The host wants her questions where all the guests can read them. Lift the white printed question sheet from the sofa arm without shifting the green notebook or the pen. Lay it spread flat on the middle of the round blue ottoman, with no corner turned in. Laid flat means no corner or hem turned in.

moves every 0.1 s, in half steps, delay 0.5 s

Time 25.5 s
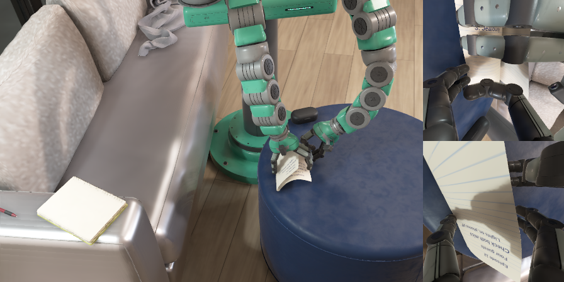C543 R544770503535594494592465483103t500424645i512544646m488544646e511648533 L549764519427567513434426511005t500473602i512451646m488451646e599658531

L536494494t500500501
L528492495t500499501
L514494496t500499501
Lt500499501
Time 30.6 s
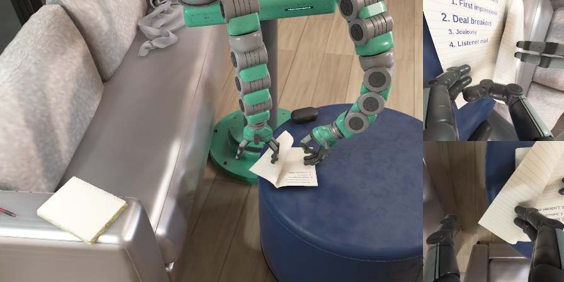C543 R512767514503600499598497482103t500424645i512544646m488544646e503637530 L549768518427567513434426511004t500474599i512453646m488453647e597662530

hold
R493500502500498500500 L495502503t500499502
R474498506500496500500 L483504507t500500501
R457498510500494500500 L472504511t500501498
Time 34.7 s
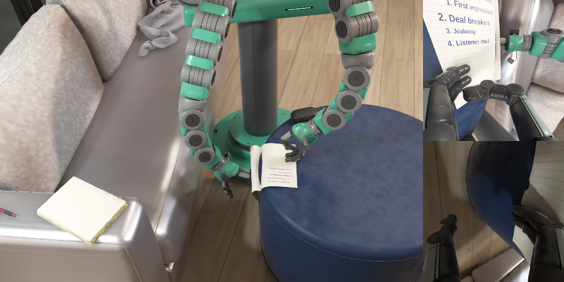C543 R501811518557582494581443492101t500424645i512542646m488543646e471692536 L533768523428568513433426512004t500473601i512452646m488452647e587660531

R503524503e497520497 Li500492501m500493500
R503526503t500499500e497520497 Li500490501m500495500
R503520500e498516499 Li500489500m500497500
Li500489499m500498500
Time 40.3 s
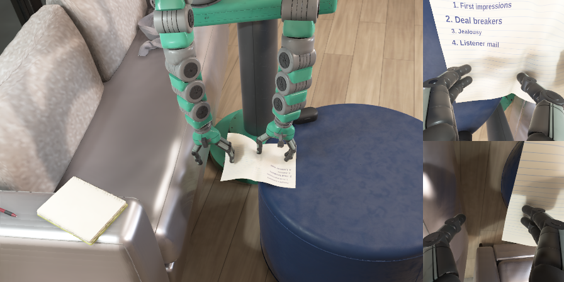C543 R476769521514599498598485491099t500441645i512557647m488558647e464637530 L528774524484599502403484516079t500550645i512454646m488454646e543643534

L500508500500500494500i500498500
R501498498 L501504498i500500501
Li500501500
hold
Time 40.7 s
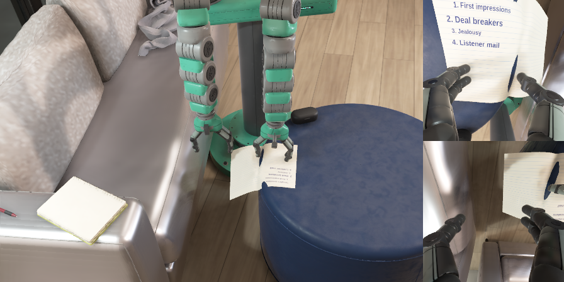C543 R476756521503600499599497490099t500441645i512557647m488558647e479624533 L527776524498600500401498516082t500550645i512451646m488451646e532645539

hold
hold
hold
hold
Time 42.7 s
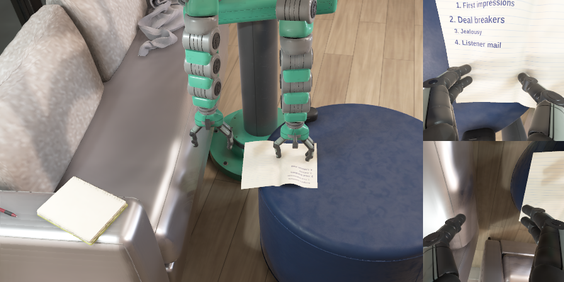C543 R476753521500600500600500490099t500441645i512557647m488558647e482622534 L549776522501600500401501516081t500552645i512454646m488454646e549644534

L595506494
L595506494
L595506494
L593506493
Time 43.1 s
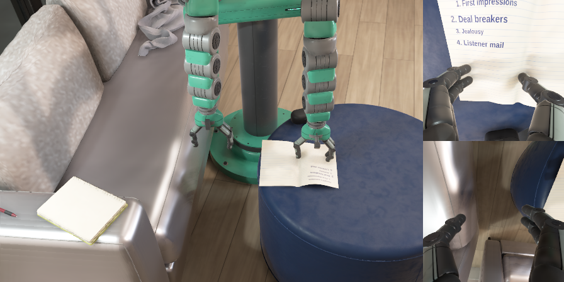C543 R476753521500600500600500490099t500441645i512557647m488558647e482622534 L567776520501600500401501516081t500553645i512454646m488455646e565644530

L592506492
L589506492
L580506493
L572506493i500496501
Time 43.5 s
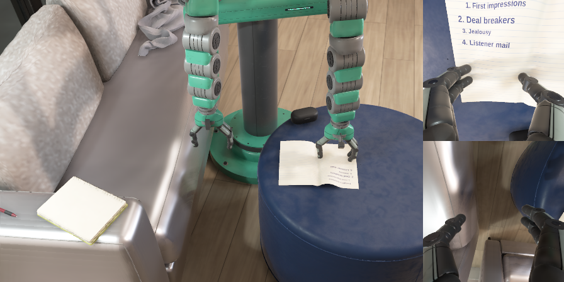C543 R476753521500600500600500490099t500441645i512557647m488558647e482622534 L588776518501600500401501516082t500553645i512454646m488454646e583644529

L559506496
L548506496
L530506499i500492501
Li500489500
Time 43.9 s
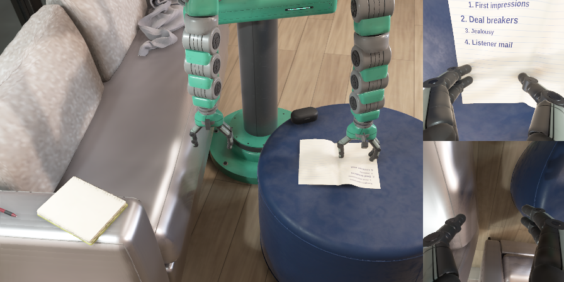C543 R476753521500600500600500490099t500441645i512557647m488558647e482622534 L604776516501600500401501516080t500553645i512455646m488456646e599644529

Li500487500
Li500485499
Li500484498
Li500484498
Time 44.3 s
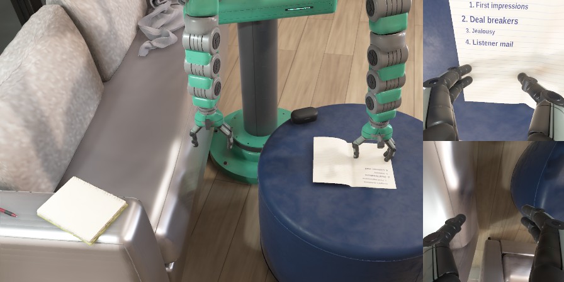C543 R476753521500600500600500490099t500441645i512557647m488558647e482622534 L612776515501600500401501516081t500552645i512454646m488454646e607645530

Li500499500
Li500509501
Li500512501
L500494503t500507501i500502501m500492501
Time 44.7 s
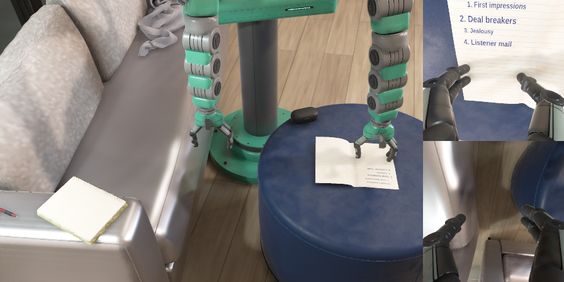C543 R476753521500600500600500490099t500441645i512557647m488558647e482622534 L612776515501600500401501516087t500551645i512442646m488451646e607645530

L500470503t500514500i500492500m500484500
L503442503t500518500i500485500m500481500
L506422505t500512500m500488500
L515412513t500506500
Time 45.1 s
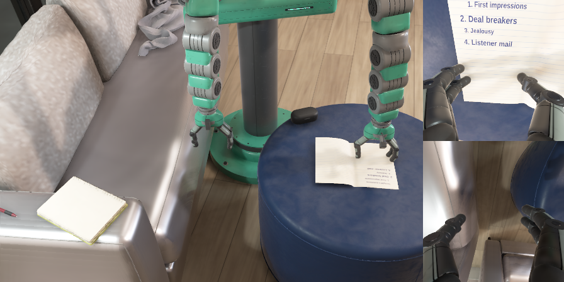C543 R476753521500600500600500490099t500441645i512557647m488558647e482622534 L612776515501600500401501516085t500551645i512446646m488451646e608645530

L530402520
L544402532t500499500
L554408541t500499500
L560422544
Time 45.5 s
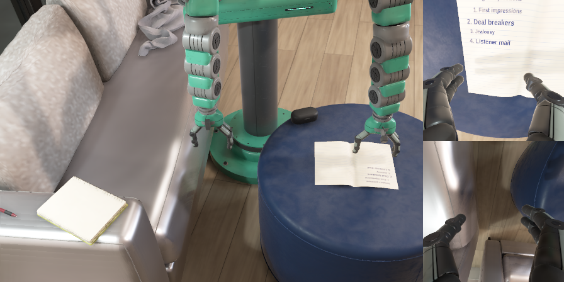C543 R476753521500600500600500490099t500441645i512557647m488558647e482622534 L613764517501600499401501516119t500569646i512434647m488432647e607635532

L558436542
L544456535
L525476517
hold
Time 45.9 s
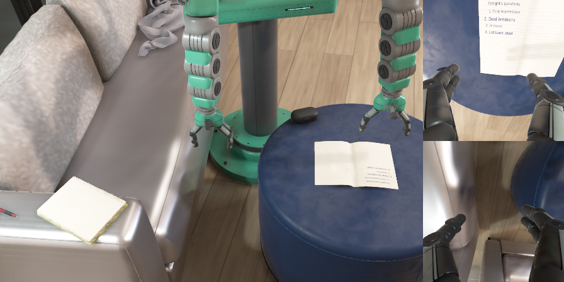C543 R476753521500600500600500490099t500441645i512557647m488558647e482622534 L622744523501600499401501516119t500568646i512433646m488432647e613616539

hold
hold
hold
hold
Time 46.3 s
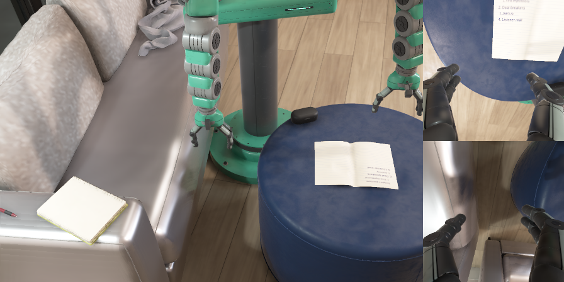C543 R476753521500600500600500490099t500441645i512557647m488558647e482622534 L630737529501600499401501516119t500568646i512433646m488432647e621606547

hold
hold
hold
hold
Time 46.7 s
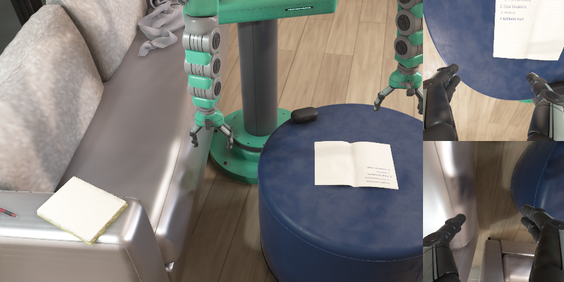C543 R476753521500600500600500490099t500441645i512557647m488558647e482622534 L630737529501600500401501516119t500568646i512433646m488432647e621607546

hold
hold
hold
hold
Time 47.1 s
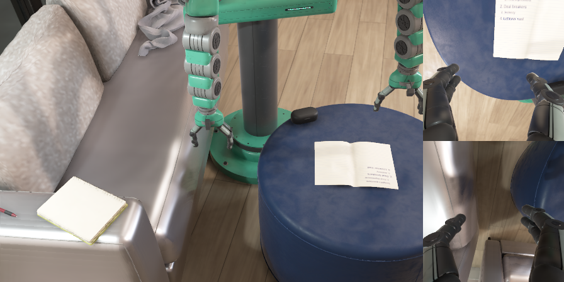C543 R476753521500600500600500490099t500441645i512557647m488558647e482622534 L630737529501600500401501516119t500568646i512433646m488432647e621607546

hold
hold
hold
hold
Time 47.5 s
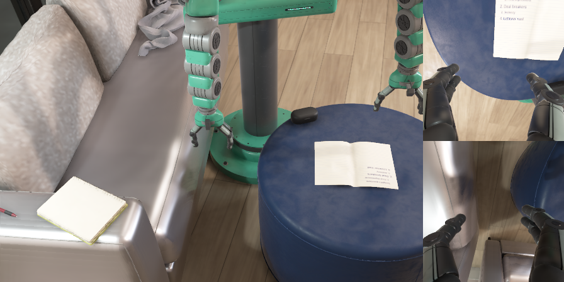C543 R476753521500600500600500490099t500441645i512557647m488558647e482622534 L630737529501600500401501516119t500568646i512433646m488432647e621607546

done
